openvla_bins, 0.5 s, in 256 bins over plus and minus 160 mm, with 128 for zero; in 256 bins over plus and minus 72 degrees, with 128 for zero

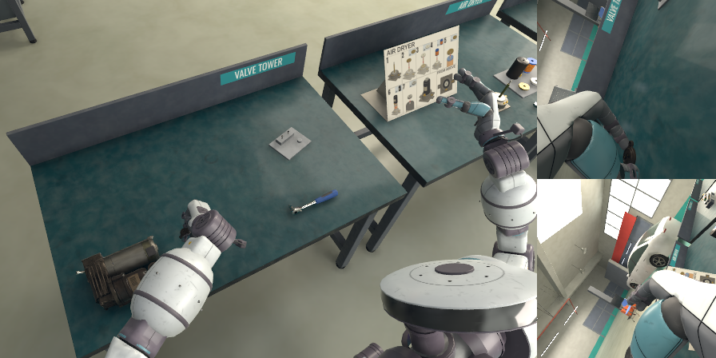R 534 -265 1073, -77 -59 25, 63 -64 45, 119, tips 21 -14 152, 30 130 154, 6 130 155. L -249 156 1128, -55 53 65, 11 82 -57, 13, tips 21 -34 153, 23 -80 155, 9 -56 79. Base. Camera 1134, 5 -58 -81

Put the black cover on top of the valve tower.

128 128 128 128 128 128 255 128 128 128 128 128 128 128 128 128 72 183 86 128 125 123 0 128 128 128 128 128 128 128 128 128 128 128 128
